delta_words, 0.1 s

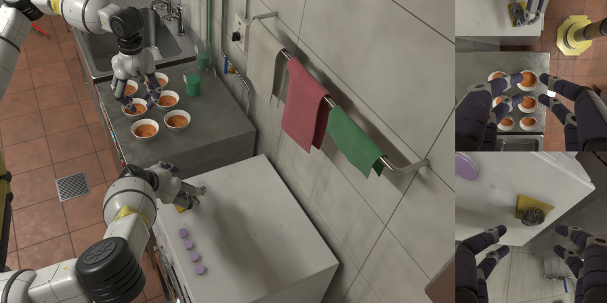R -118 1314 1015, 44 73 52, -76 0 65, 119, tips 30 -73 234, 29 72 235, -29 72 235, -29 -72 234. L -302 1081 1245, 0 100 0, -92 0 -40, 38, tips 30 32 234, 29 -32 235, -29 -31 234, -29 32 235. Camera 2262, 3 74 68, 100 -4 0

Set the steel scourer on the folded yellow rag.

R left 1 up 37 near 33 tipaway 0 open 1t500500500i500501500m500501500r500499500 L right 1 tipaway 0 open 1t500500500i500500500m500500500r500500500
